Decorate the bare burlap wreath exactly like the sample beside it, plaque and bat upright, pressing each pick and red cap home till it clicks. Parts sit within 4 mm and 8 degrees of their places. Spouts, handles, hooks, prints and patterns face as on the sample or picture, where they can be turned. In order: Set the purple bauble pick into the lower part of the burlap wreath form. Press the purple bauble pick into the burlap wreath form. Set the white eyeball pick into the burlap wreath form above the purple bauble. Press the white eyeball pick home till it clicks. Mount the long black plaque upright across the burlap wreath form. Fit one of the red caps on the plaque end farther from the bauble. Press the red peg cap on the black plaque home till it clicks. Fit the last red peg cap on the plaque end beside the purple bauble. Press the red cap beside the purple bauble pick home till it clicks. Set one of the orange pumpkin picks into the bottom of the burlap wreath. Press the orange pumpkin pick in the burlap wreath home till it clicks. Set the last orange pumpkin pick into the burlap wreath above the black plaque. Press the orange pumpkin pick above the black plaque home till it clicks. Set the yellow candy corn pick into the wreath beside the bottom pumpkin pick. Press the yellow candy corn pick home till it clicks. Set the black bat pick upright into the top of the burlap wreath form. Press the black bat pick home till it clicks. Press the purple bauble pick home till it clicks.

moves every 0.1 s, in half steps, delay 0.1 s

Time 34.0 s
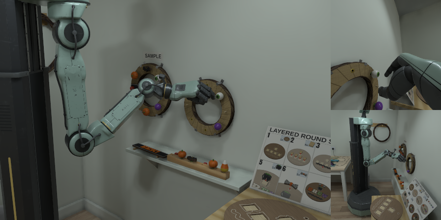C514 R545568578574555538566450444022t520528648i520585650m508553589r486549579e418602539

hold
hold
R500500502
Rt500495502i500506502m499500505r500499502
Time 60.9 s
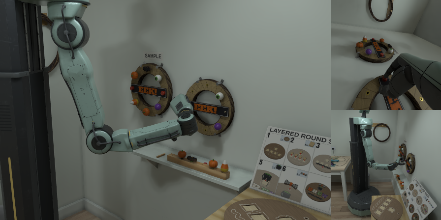C514 R526585609542527587441435548014t519532649i521579650m508552590r486548580e439600539

Ri499502501
hold
Ri498503501
R514506514i498504502
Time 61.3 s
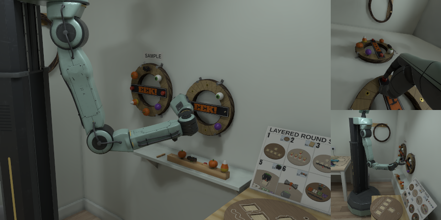C514 R526585610541526587440435547014t519532649i521578649m508552590r486548580e440599539

R504504502
R494506487494504503500i498505502
R493512477488502501500
R496522470480500502500i500500499
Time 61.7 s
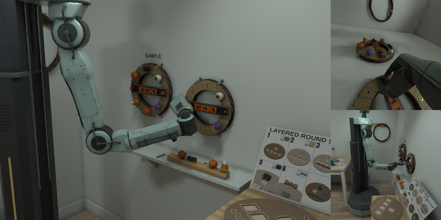C514 R525586607542530586441437551016t519532649i520583651m508552590r486548580e438600538

R506532469472498503500i500498499
R517544470466496504500
R525552471464496504500
R529558472462496505500
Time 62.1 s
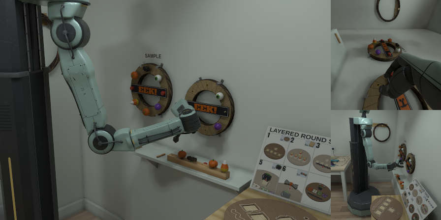C514 R527595601539547579441447561015t519532649i520581651m508552590r486548580e442599538

R531562472460496505500
R533566474460496505500
R537568475462496505500
R538568477462496505500
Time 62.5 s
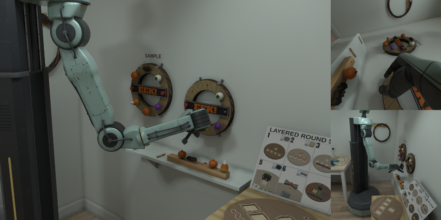C514 R534610594535569563441464572015t519532649i520581651m508552590r486548580e451596537

R536566478460496503500
R536564480460496503500
R532560484462498503500
R529556487464498502500
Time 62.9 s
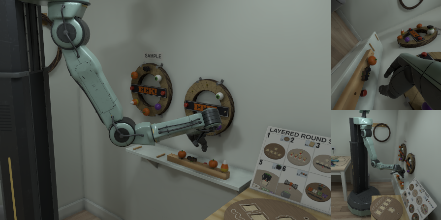C514 R543627588531586540438487578015t519532649i520581651m508552590r486548580e463591540

R523548487468498504500
R519538492476498503500
R509528495486498500500
R502518500
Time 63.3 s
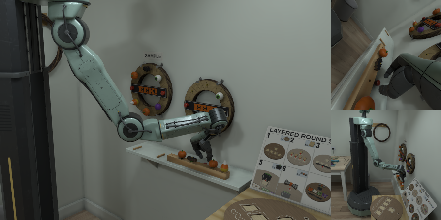C514 R547636585529593525437499578015t519532649i520581651m508552590r486548580e468588542

R498510500
hold
R500500500
hold
R500500500t500503500i500496500
R500510500500502500500t500506500i501493500
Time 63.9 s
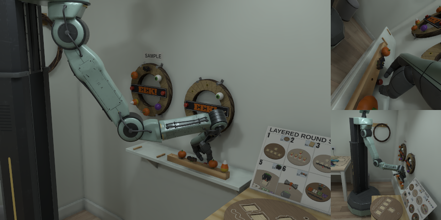C514 R547638585529593524437500578015t519532649i520581651m508552590r486548580e468588543

R500520500t500506500i501493500
R500520500t500506500i501493500
R500512500t500506500i501493500
R500506500t501503499i501496499m500500499
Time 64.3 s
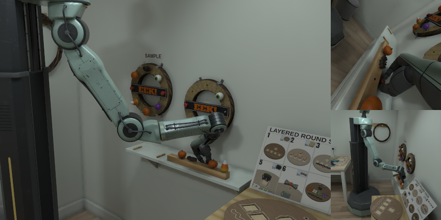C514 R547641585529593523438500578006t519538649i521574651m508552590r486548580e468588542

Rt501507497i501492497m500500497r500500497
Rt501508497i501491497m500499496r500500496
Ri501492497m500500496
Rm500500496r500500497
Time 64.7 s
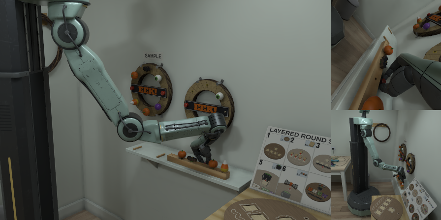C514 R547641585529593523438500578004t519538649i521572650m508552586r486548576e468588542

Rt502508498m500500496r500500497
R500496500
R500488500m500500496r500501497
R500478500
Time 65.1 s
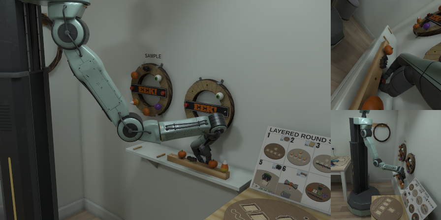C514 R547641585529593523438500578005t519538649i521572650m508552582r486548573e468588542

R500470498502500500500m500500496r500501497
R503464496512506499500
R505464493522512495500m500501497r500501497
R505464489530514494500
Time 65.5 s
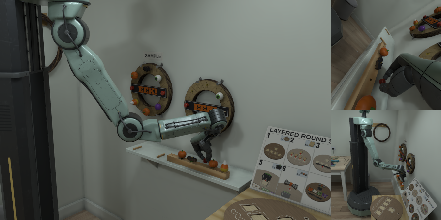C514 R547635585530592526439498579005t519538649i521572650m508552578r486550570e467589542

R507464487534516494500
R507464489534516494500m500501499r500501499
R507464489533516492500
R507466489533518492500
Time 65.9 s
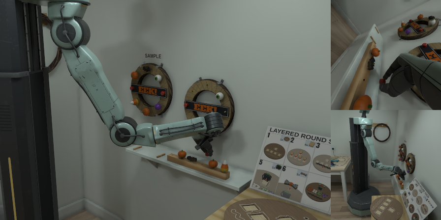C514 R549627584538582542448481583005t519538649i521572650m508554576r486551568e462592537

R507466489534518494500
R505466489536518494500
R505466489535516492500
R505466489533516492500
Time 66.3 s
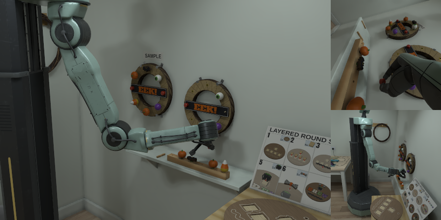C514 R551618582548568556458462582006t519538649i521572650m508554575r486551567e455595534

R503468490533518492500
R501468488533518492500
R498468486533516492500
R496468484535516492500
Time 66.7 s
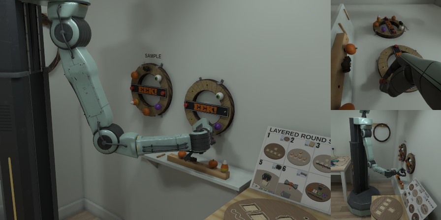C514 R552609579560547564466442574006t519538649i521572650m508554575r486551567e446598533

R494468483535518492500
R498464482534518494500
R504460485534518494500
R511462491533518492500
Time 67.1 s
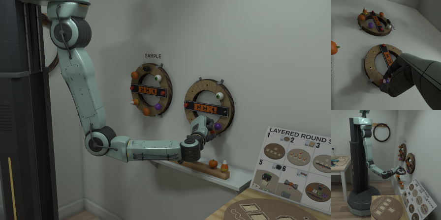C514 R552601576570530565472428563006t519538649i521572650m508554575r486551567e440599533

R514464498533518492500
R517466504533516492500
R517466508533516492500
R515468506533518492500
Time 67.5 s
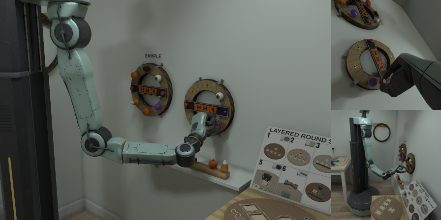C514 R555592575579510561475415547006t519538649i521572650m508554575r486551567e436600535

R513470507533518492500
R511472505532516494500
R511476505526514495500
R511486509516508496500
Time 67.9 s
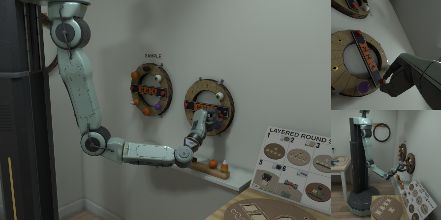C514 R558584576586492551475407528006t519538649i521572650m508554575r486551567e435601537

R512494513
hold
hold
hold
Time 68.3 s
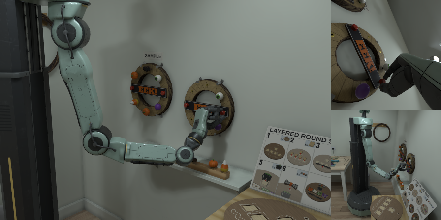C514 R561582577587487547474406522006t519538649i521572650m508554575r486551567e436600538

hold
R502498504500502500500
R505496505500504500500
R505496505
R503498506
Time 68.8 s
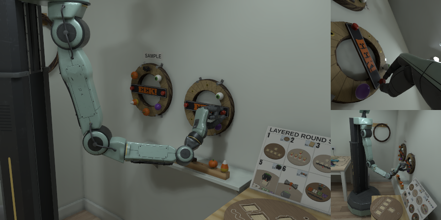C514 R561582578588487546475406523006t519538649i521572650m508554575r486551567e436600538

R505500507
R507500509
R509500509
R507500507
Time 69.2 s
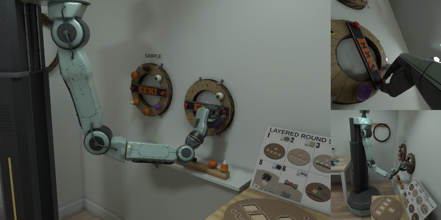C514 R562582579588487545475406523006t519538649i521572650m508554575r486551567e437600538

hold
R500500502
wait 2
Rt501504499i501496499
Rt501500500i500500501
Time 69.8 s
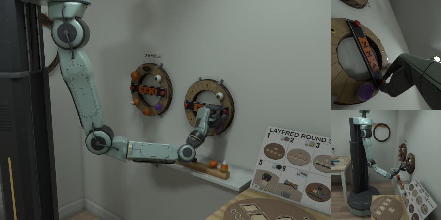C514 R563582580588487545475406523006t519538649i521572650m508554575r486551567e438600539

Rt500499500i500501500
hold
Rt500499500i500501499
Rt500499500
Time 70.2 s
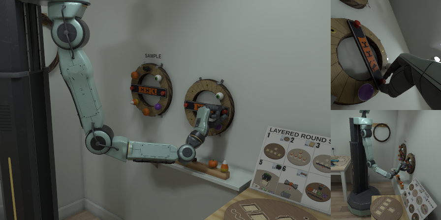C514 R563582580588487545475406523008t519537649i521574650m508554575r486551567e438600539

Rt500495500i499505500m500500501r500500501
Ri499506500m500500502r500498506
Rt500497500m500498508r500499506
Rm500499505r500499507
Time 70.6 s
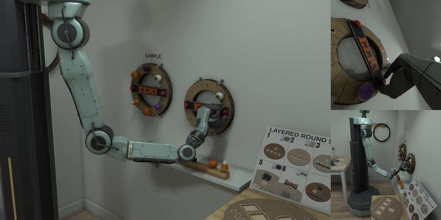C514 R563582581588487545475406523014t519533649i521578650m508554576r486551570e438600539

R498500496m500499508r500499506
R493500491m499500506r500499505
R488502487m499500506r500499503
R488508483
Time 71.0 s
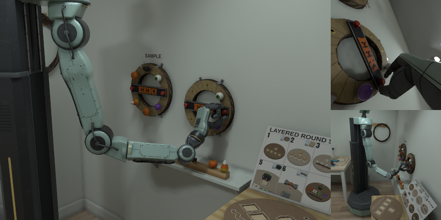C514 R562582579588487545475406523015t519532649i520580650m508552587r486549579e437600538

R492514483m500500502
R496520486
R501522494
R504520500
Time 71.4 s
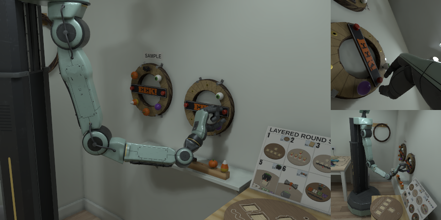C514 R561585576588487545475406523015t519532649i520580650m508552589r486548579e437600538

R509516505
R511508509
R514502512
R518500516
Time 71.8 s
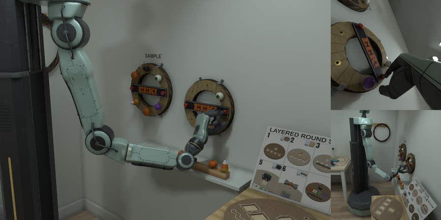C514 R562588577588487545474406522015t519532649i520580650m508552589r486548579e439600538

R520500516
R520502516
hold
Ri499502502
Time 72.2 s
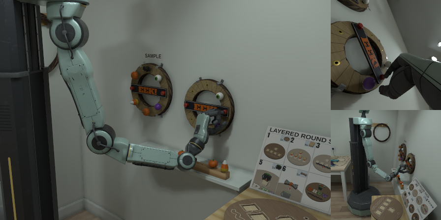C514 R562587577588485545473406521014t519532649i520579649m508552589r486548579e440599538

hold
R511504509t501496500i499508502
R500504496t500492500i498514501
R488504487493502507500i498515500
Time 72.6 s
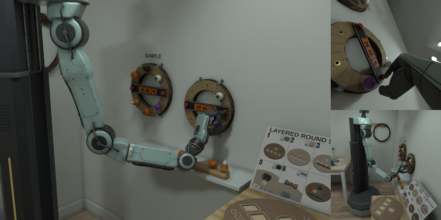C514 R562588577588486546474406521018t519530649i520581650m508552589r486548579e440599538

R480504480485504510500i499510500
R475508477478506515500i500500499
R477510479474508519500i501496500
R482516484470508520500
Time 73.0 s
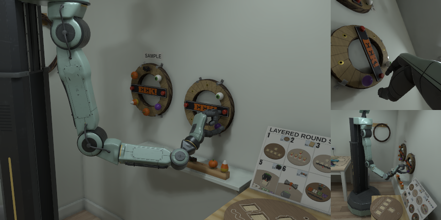C514 R558590573590502543485408537029t519524649i519591650m508552589r486548579e428602537

R485520490468508520500
R485520490470508522500
R483522492470508522500
R485526494470508520500
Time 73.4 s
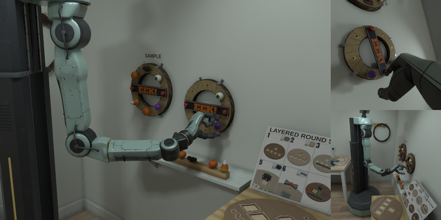C514 R554596570590526534502418558028t519524649i520590651m508552589r486548579e419602537

R487530495470508520500
R488530497468508522500
R488532497468508522500
R490532497470506520500
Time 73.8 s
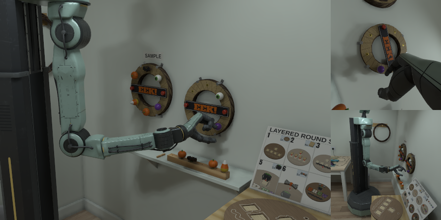C514 R552603569587544522516433573028t519524649i520590651m508552589r486548579e415602538

R492534497470506520500
R494536499468508522500
R496536498468508522500
R496536498468508522500
